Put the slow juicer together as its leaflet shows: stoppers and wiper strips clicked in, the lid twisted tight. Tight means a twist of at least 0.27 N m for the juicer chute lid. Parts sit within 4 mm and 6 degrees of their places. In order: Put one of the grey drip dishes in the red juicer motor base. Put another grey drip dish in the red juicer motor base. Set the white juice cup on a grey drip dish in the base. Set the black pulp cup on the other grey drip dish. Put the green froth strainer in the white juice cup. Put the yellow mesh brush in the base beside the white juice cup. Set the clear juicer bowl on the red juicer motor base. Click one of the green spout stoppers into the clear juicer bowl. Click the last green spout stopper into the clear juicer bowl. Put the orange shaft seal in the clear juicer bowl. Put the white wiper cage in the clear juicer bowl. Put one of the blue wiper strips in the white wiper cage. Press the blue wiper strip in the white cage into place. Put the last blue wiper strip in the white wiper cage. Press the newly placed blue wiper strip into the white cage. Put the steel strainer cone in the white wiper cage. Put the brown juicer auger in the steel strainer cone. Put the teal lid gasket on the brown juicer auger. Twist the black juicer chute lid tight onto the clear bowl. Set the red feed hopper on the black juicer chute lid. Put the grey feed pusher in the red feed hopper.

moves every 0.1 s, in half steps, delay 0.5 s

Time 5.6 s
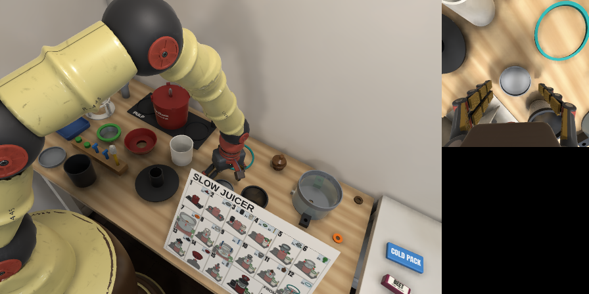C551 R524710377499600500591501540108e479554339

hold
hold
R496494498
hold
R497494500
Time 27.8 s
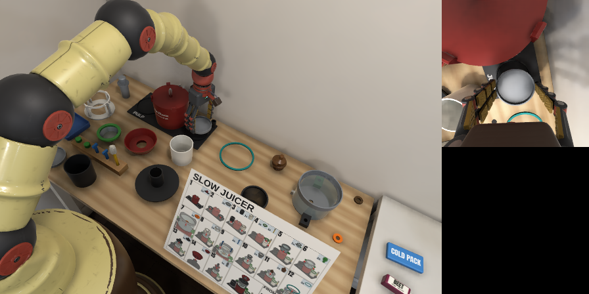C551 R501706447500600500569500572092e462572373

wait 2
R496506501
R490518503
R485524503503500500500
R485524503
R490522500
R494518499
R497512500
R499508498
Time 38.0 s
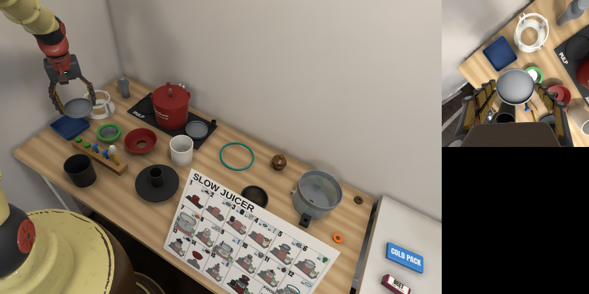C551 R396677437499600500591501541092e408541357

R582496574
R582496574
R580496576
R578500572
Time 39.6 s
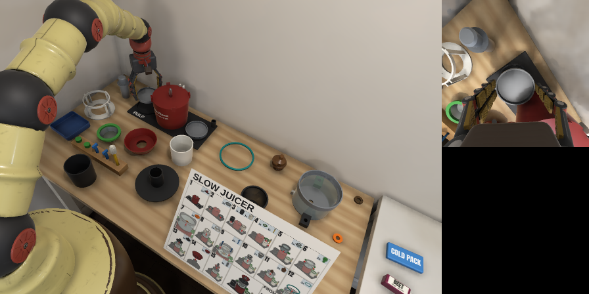C551 R443705482500600500590500544092e431584390

hold
hold
hold
hold
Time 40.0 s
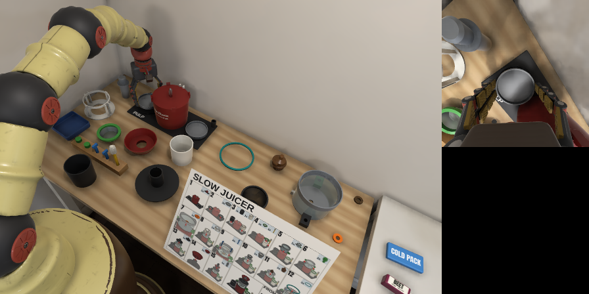C551 R443710482500600501590500544092e431586391

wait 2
R499506496
R499516496
R499520496
R500516497500500500500
R501510494
R501504494
R500498497
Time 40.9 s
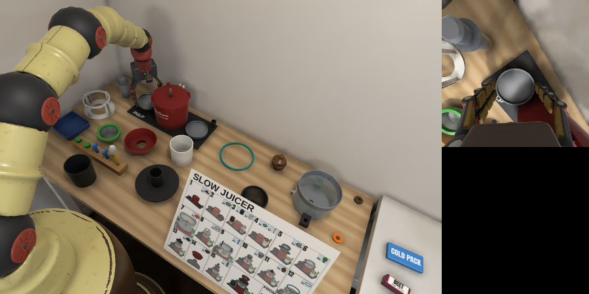C551 R443711481500600501590500544092e431588391

hold
hold
R500498497500500500510
hold
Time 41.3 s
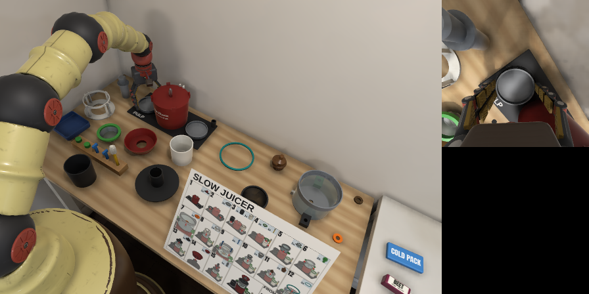C551 R443715481500600500590500544092e431590392

hold
hold
hold
hold
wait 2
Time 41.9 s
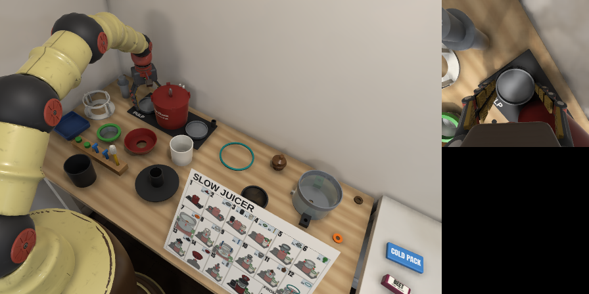C551 R442715481500600500590500544092e431590392

R500484497
R500464497
R500436497
R502412496
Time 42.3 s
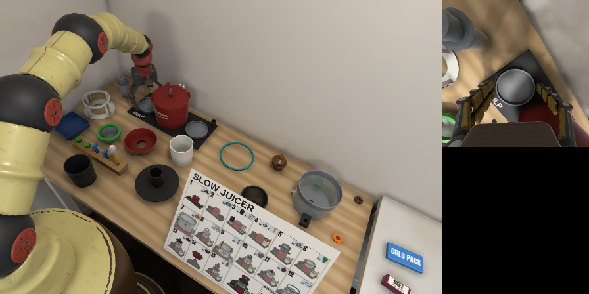C551 R442715482500600500590500544102e431590392

R502394499
R500386497
R510392486
R525404463498496501500
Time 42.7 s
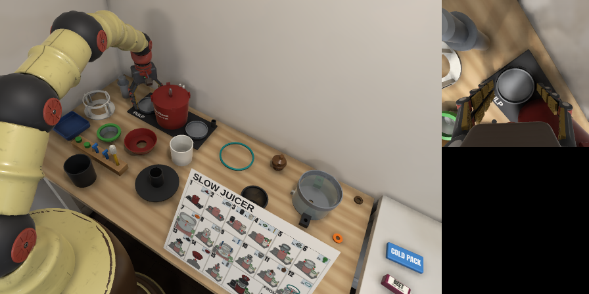C551 R442711482500600500590500544102e431585390

R541424437498494501500
R551444420500492500500
R557464411498492501500
R559480407497492500500
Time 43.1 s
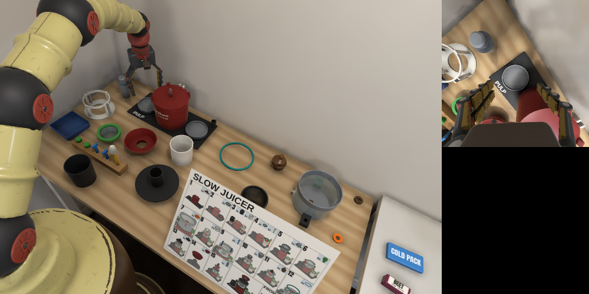C551 R443689481500600501590499544102e430571385

R562496407497492500500
R559512407497492500500
R559522407498492501500
R559530410500492500500
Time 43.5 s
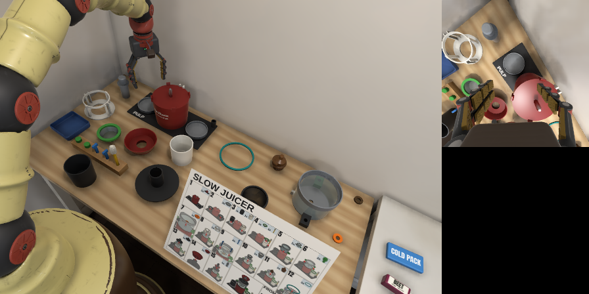C551 R452675467500600501588499548102e435554373

R557534411499492498500
R557538411497492500500
R555538415497492500500
R553536416500492500500
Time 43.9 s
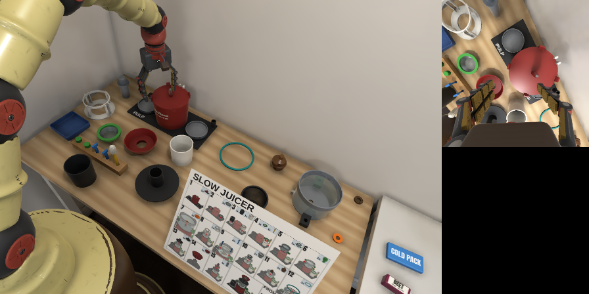C551 R465675447500600501584500554102e441546362

R544532430500494500500
R530528449499496498500
R518522473
R506516488
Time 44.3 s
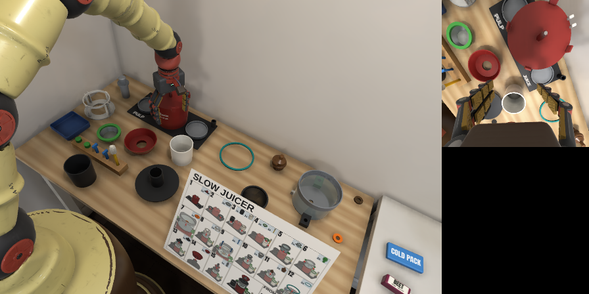C551 R477684428500600500581500559102e448545355

R501508494
hold
hold
hold
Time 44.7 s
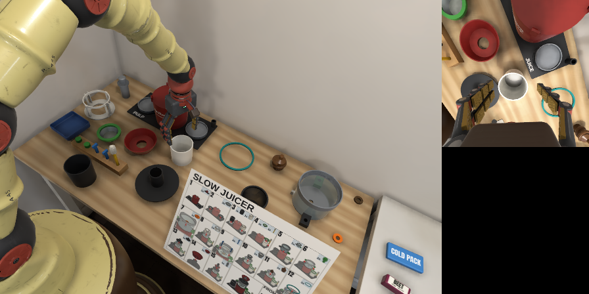C551 R486691416500600500578500562102e452545352

R495512493
R490528490
R491534491
R498530497
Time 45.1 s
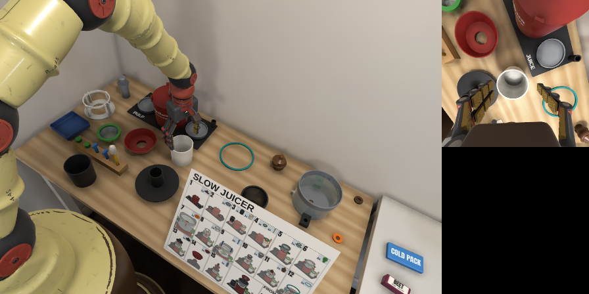C551 R486693415500600500578500562102e453546353

R500522497
R500512497
hold
hold
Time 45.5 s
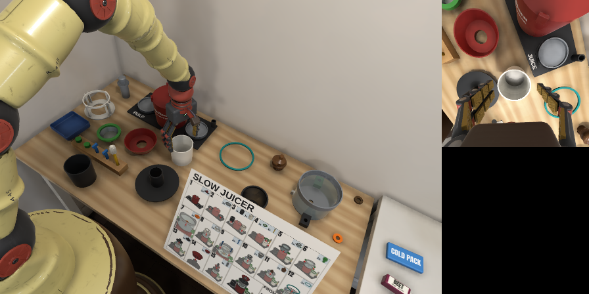C551 R485698414500600500578500562102e453549355

R500496497500500500473
hold
hold
hold
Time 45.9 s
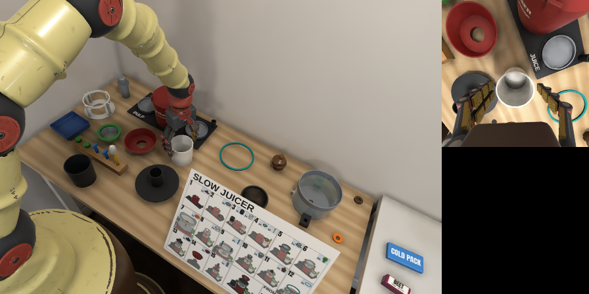C551 R485702414500600500578500562102e454551356

hold
hold
hold
hold
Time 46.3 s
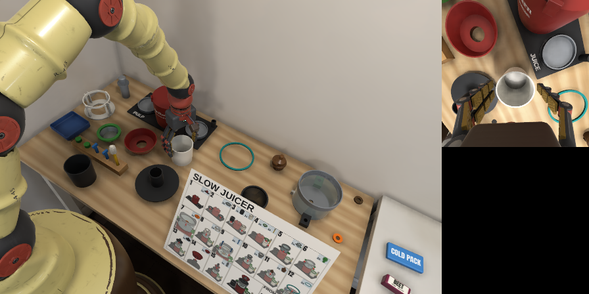C551 R485702414500600500578500562098e454551356

hold
hold
R499498498
hold
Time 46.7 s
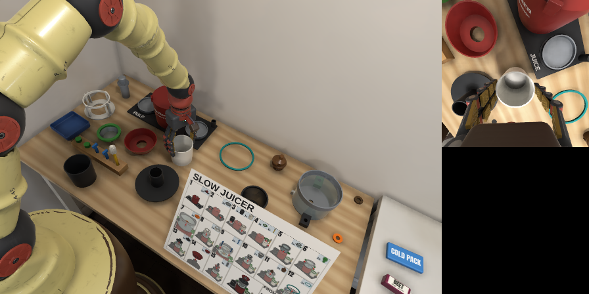C551 R485702414500600500578500562084e454551356

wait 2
R501478502
R504458509
R510434527500496500500
R516424543501494502500
R522416558503494500500
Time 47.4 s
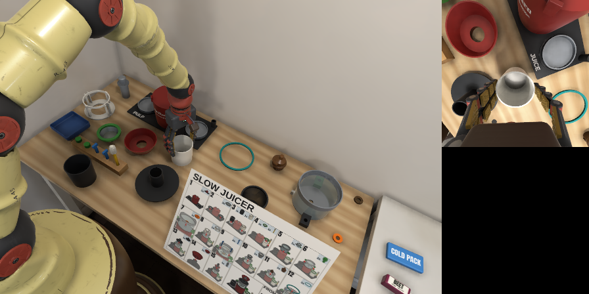C551 R485702414500600500578500562083e454551356

R523416560500494500500
R525416563500492500500
R523418564502492499500
R525420566502492499500
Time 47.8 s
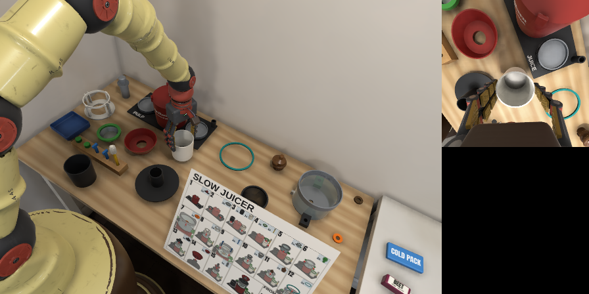C551 R486693418500600500577500564083e453546354

R525428566502492499500
R523470560503494500500
R519520551503496500500
R511560529
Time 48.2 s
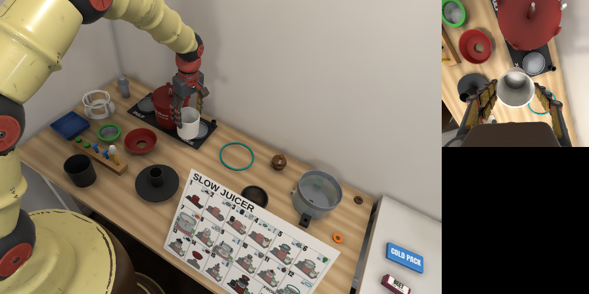C551 R492673433500600500573500568083e452544355

R504576509502498499500
R499580496
R498576494
R499562496
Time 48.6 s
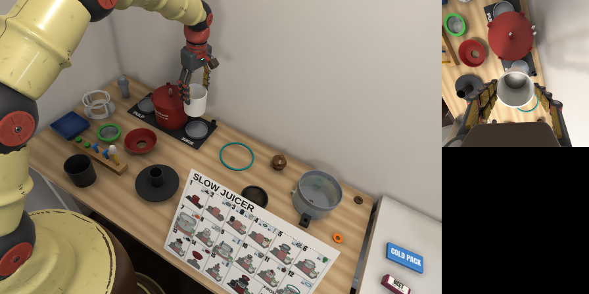C551 R496665445500600501570500571083e455550362

R500546497
R500526497
R499514496
hold
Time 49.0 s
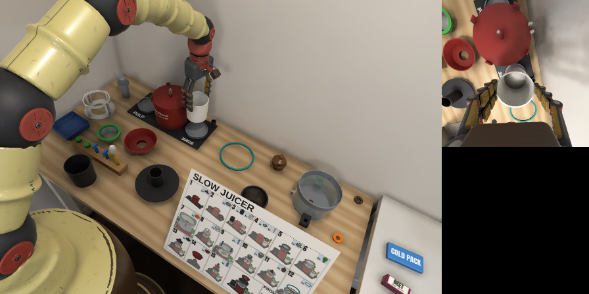C551 R497682448500600501569499572083e457558367

hold
hold
R500510497
R503522498497500500500
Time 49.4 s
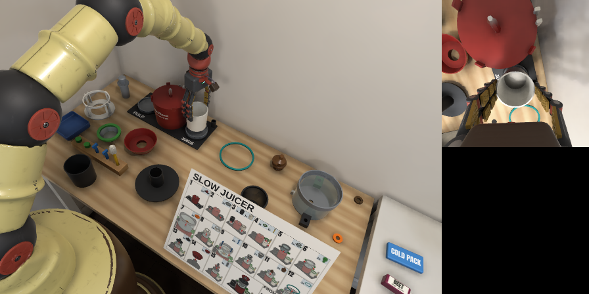C551 R497691448500600501569499572083e458562369

R503528498
R502522499
R500514497
R499508496
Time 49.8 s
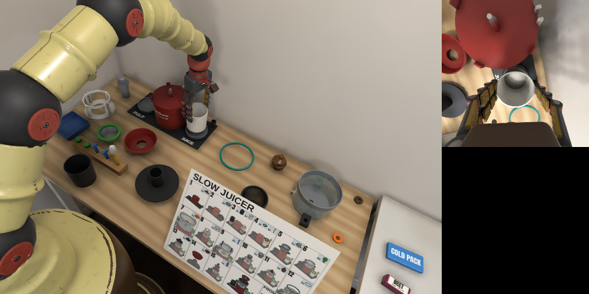C551 R497692448500600501569499572083e458563370

hold
hold
R500500497500500500513
hold
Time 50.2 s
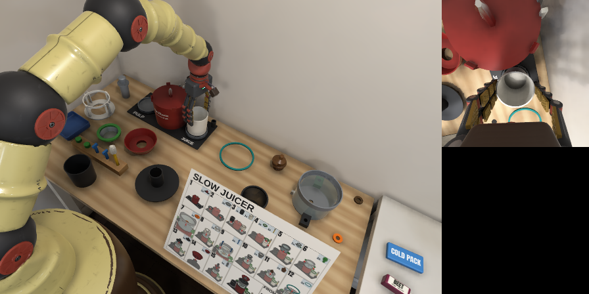C551 R498698448500600500569500572083e459567372

hold
hold
hold
hold
R499484498
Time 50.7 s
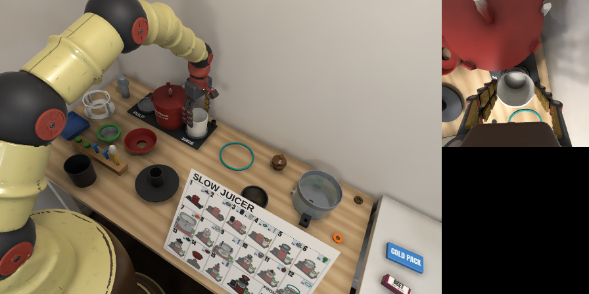C551 R498699448500600500569500572083e460567372

R499466498
R493448493500500500506
R476436480500502500500
R453442467
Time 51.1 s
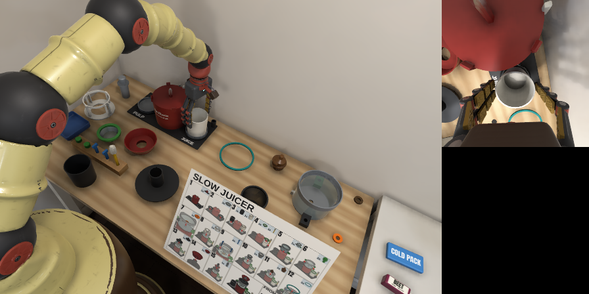C551 R498699448500600500569500572096e460567372

R428466453500502500500
R415486445498504501500
R412492442
R414490444498502501500
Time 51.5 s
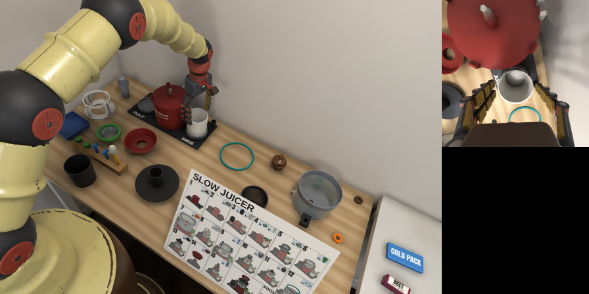C551 R496690447501600500570500572096e457560368

R414490444498504501500
R414488441500504503500
R414488441500504503500
R414488441
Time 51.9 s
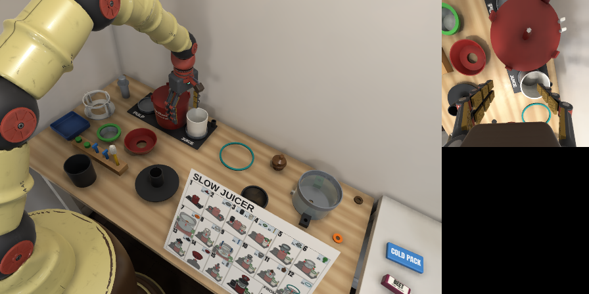C551 R481685437501600500571499570102e447549361

R414490444498504501500
R414490444
R415492442498502501500
R414494441500502503500
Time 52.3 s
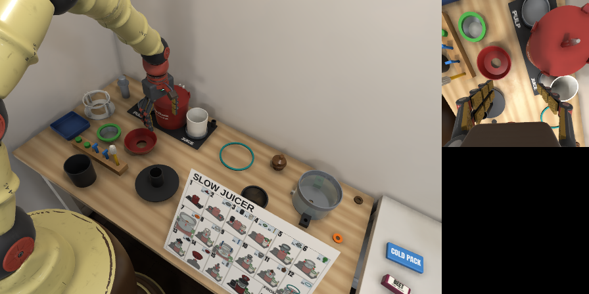C551 R461684425501600501573499569102e437540352

R414496441500504503500
R415496442
R414496444498502501500
R414498444498504501500
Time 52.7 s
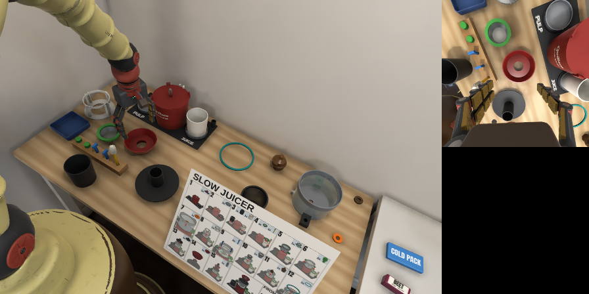C551 R442683413501600500575499567102e427533344

R412500442
R421510448500502503500
R434526456500502503500
R456538470
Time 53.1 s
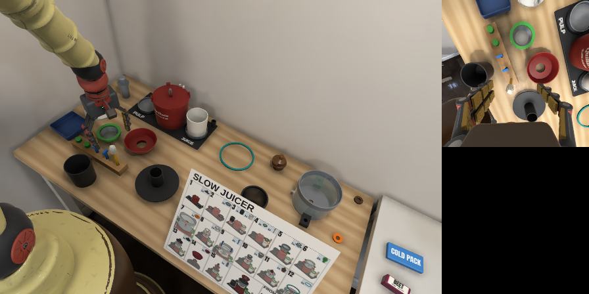C551 R423682401501600501576499565102e419529336

R480542485
R495532496
R500518497500502503500
R500506497
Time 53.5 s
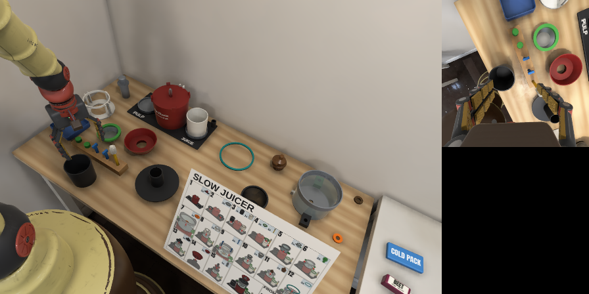C551 R405684389502600501578498563102e411528332

R500500497
hold
hold
R497512495
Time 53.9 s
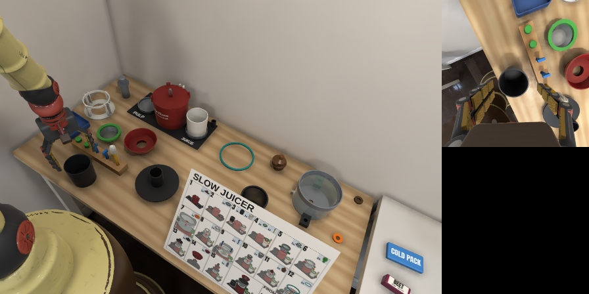C551 R400693387501600500578500563102e409532337

R493528493
R495536493
R499532496
R502522496
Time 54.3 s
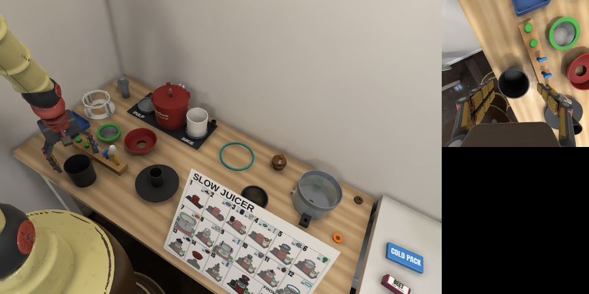C551 R400693387500600500578500562102e409532337

R502510499
hold
hold
R500496497500500500473
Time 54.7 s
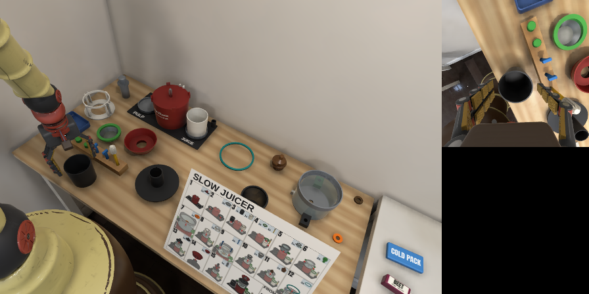C551 R399700386500600500578500562102e407537342

hold
R500498497
hold
hold
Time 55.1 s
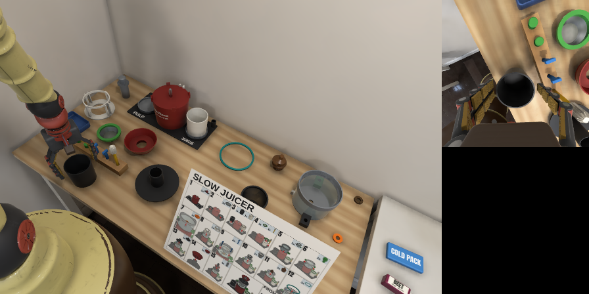C551 R399703386500600500578500562102e407538344

hold
hold
hold
hold
R500496497500500500490
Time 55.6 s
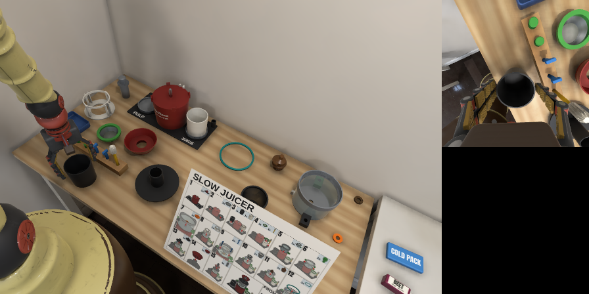C551 R399703386500600500578500562084e407538344

hold
hold
hold
hold
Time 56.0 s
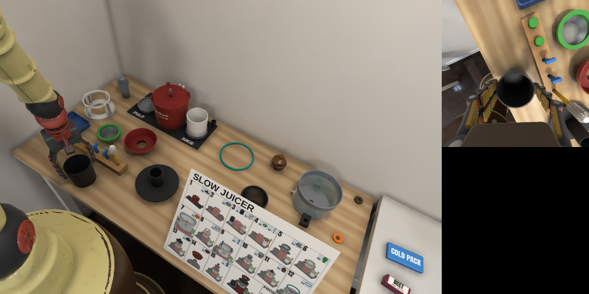C551 R399703386500600500578500562083e407538344

hold
R502478499
R502454499
R502426499
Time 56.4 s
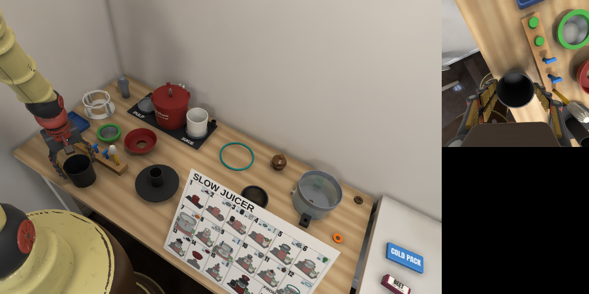C551 R399703386500600500578500562083e407538344

R503410500
R512408524
R523422547500502500500
R533446575500506500500
R542468590500506500500
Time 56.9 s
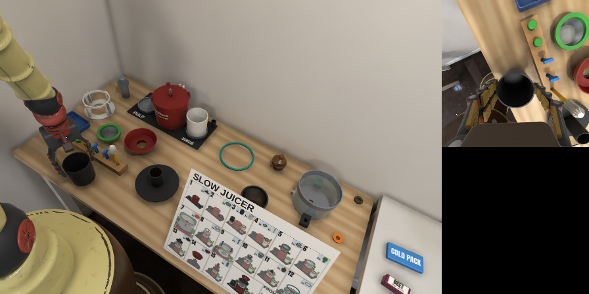C551 R399696386500600500578500562083e408533337

R544476596500506500500
R543476592502506499500
R542474590503506498500
R543474589503506498500
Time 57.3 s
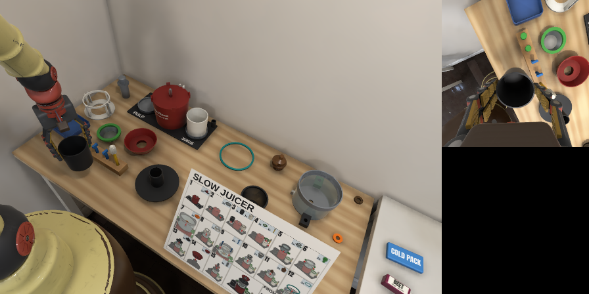C551 R403679393500600501579500561083e412527331

R544474594502506499500
R544476594502508499500
R544476594503508500500
R543476592503506500500
